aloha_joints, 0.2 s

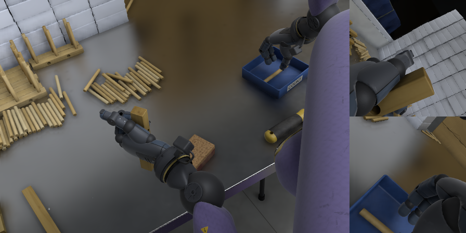R joints -43 124 -38 119 153 45 -4, 277 -562 802, 0 -1 -100, 83 -56 0, 23, tips 17 21 105, 26 59 107, 7 59 107. L joints 28 -5 -55 93 -47 -29 162, 499 -160 1008, 33 -92 22, -94 -30 16, 0, tips 59 -81 67, 26 -25 63, 7 -25 63. Torso joints 330. Camera 247 283 1515, 25 -63 -74, -96 -27 -10
[0.495, -0.079, -0.960, 1.631, -0.814, -0.500, 2.836, 0.00, 0.059, -0.081, 0.067, 0.026, -0.025, 0.063, 0.007, -0.025, 0.063, -0.746, 2.161, -0.660, 2.080, 2.662, 0.785, -0.064, 0.28, 0.017, 0.021, 0.105, 0.026, 0.059, 0.107, 0.007, 0.059, 0.107, 0.330]

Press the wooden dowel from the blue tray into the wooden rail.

[0.495, -0.079, -0.961, 1.632, -0.813, -0.501, 2.835, 0.00, 0.059, -0.081, 0.068, 0.026, -0.026, 0.054, 0.007, -0.026, 0.053, -0.814, 2.114, -0.585, 2.044, 2.688, 0.795, -0.105, 0.27, 0.017, 0.021, 0.105, 0.026, 0.059, 0.107, 0.007, 0.059, 0.107, 0.330]
